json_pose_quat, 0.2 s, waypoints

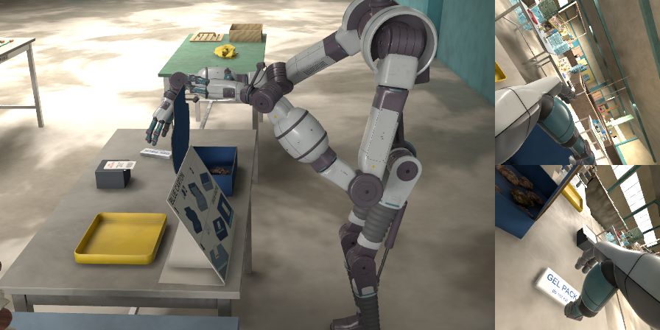R 883 -297 90, 30 -9 -95, 37 93 3, 83, tips 22 6 153, 33 110 155, 9 110 154. L 633 90 452, 41 -91 11, -91 -40 8, 119, tips 21 14 152, 30 -130 154, 6 -130 154. Base. Camera 523 2047 942, -1 -92 -39, -100 2 -1
{"right": {"position": [0.883, -0.297, 0.090], "rotation": [0.158, 0.189, 0.969, -0.016], "gripper": 0.083, "thumb": [0.022, 0.006, 0.153], "index": [0.033, 0.110, 0.155], "middle": [0.009, 0.110, 0.154]}, "left": {"position": [0.633, 0.090, 0.452], "rotation": [0.429, 0.576, -0.338, 0.608], "gripper": 0.119, "thumb": [0.021, 0.014, 0.152], "index": [0.030, -0.130, 0.154], "middle": [0.006, -0.130, 0.154]}, "base": [0.000, 0.000, 0.000]}

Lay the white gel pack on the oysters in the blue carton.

{"right": {"position": [0.892, -0.299, 0.055], "rotation": [0.159, 0.191, 0.968, -0.017], "gripper": 0.084, "index": [0.034, 0.110, 0.155]}, "left": {"thumb": [0.021, 0.013, 0.152]}}
